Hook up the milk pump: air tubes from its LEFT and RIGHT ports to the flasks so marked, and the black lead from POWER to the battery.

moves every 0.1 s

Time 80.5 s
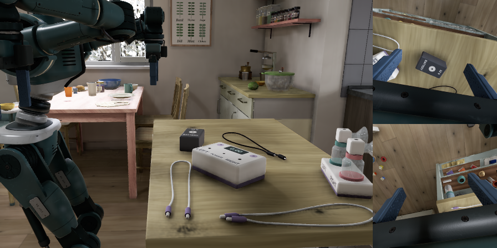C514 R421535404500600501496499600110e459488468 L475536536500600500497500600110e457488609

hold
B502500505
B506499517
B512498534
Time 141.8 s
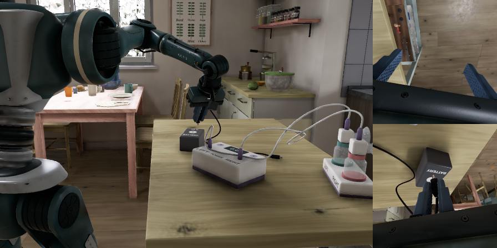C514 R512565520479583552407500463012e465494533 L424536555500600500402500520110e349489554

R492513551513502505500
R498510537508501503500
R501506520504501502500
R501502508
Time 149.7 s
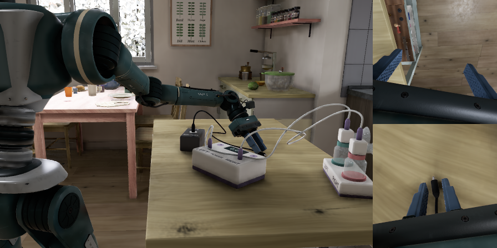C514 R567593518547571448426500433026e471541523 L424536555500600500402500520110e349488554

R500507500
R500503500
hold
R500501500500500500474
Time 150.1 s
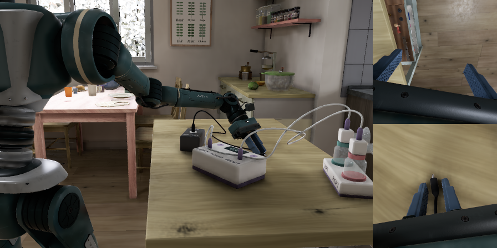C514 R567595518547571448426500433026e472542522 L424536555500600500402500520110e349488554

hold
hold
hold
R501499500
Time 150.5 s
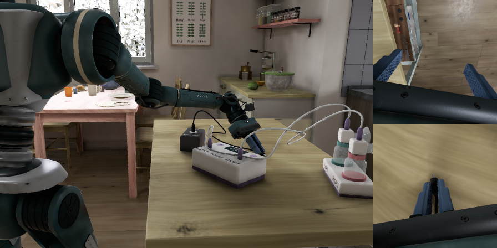C514 R567595518547571448426500433012e472542522 L424536555500600500402500520110e349488554

R501486500
R501470500
R500466500e495483510
R499472500
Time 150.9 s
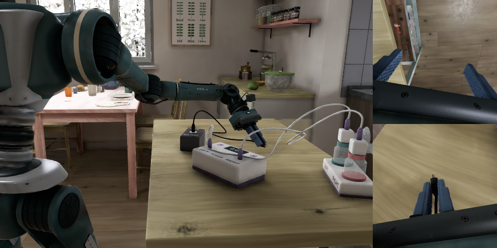C514 R567587518547571448426500433012e470538525 L424536555500600500402500520110e349488554

R500485499
R500495500
hold
R500500500
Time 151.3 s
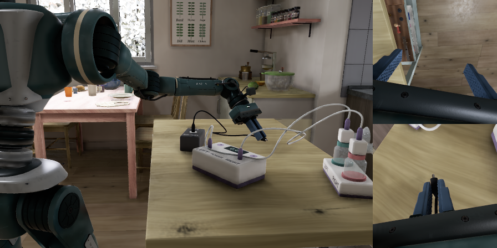C514 R567581518547571448426500433012e469536526 L424536555500600500402500520110e349488554

R500499499501501501500
R501493495505504504500
R500486489510509508500
R493480480516514512500
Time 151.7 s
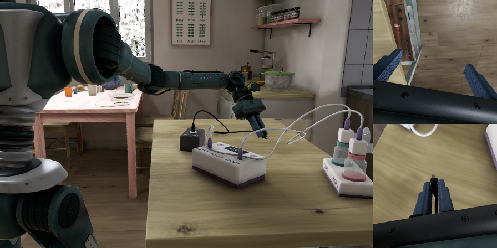C514 R567578516539577450422500438012e472531527 L424536555500600500402500520110e349488554

R485478474520518514500
R478479470523520513500
R474482468524521511500e512460503
R471484467524521509500
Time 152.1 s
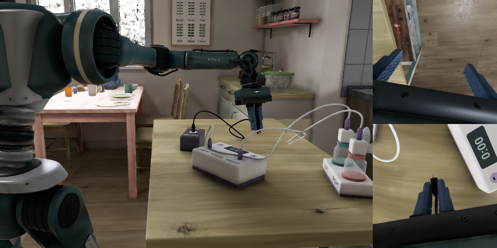C514 R557568502509597476406501466012e478515529 L424536555500600500402500520110e349488554

R470486467525521508500
R470489468525522506500
R470491469525522504500
R471493470525521502500
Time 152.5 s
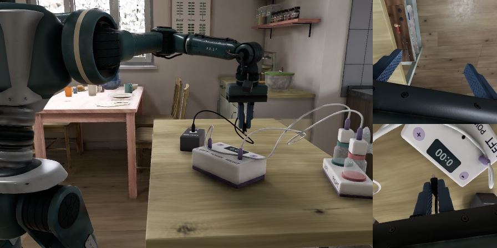C514 R545563489500599513400500499012e484500527 L424536555500600500402500520110e349488554

R471496471526521499500
R473500473526521497500
R475503475526521495500
R478507478525519494500
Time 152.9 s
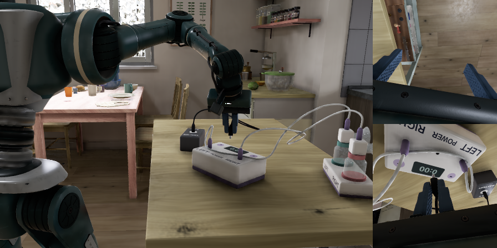C514 R535563479513589545404500526012e497489518 L424536555500600500402500520110e349488554

R481511482522517493500
R487512488517514493500
R492511494512509494500
R496506498506504497500
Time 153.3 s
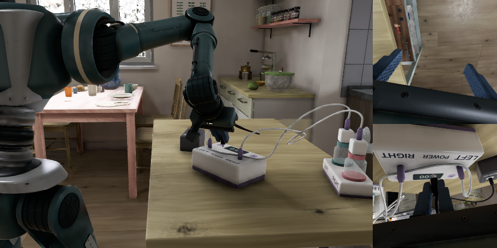C514 R529568473532572562411500546012e511488503 L424536555500600500402500520110e349488554

R499502499
hold
hold
hold
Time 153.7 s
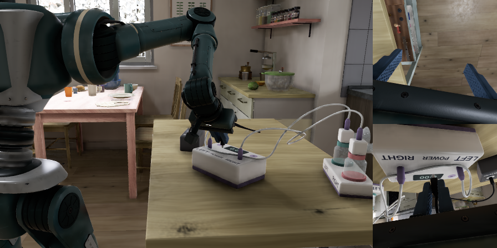C514 R529568473533571562412500547012e512489502 L424536555500600500402500520110e349488554

hold
R500505499
R499511499
R499512499
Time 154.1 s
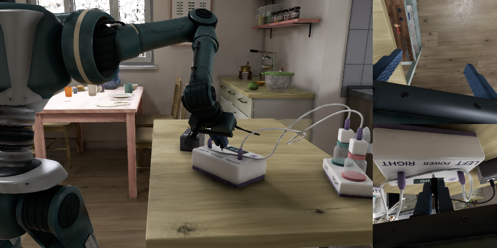C514 R529571472533571562412500547012e513490501 L424536555500600500402500520110e349488554

R500509499
R501506501
R502504503
R503502506
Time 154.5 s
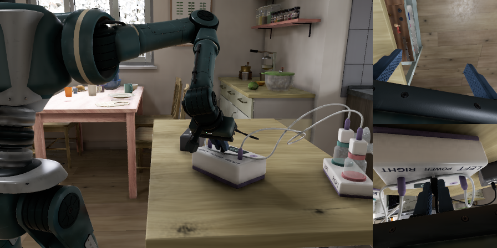C514 R529573473533571562412500547012e514491500 L424536555500600500402500520110e349488554

R505500509
R506500512e494492505
R507500513
R507499512
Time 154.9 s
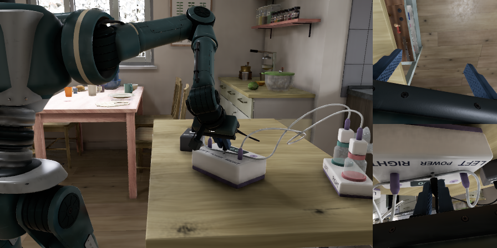C514 R531574478533571562412500547012e511488503 L424536555500600500402500520110e349488554

R505499509
R501498501
R497496494
R494496488
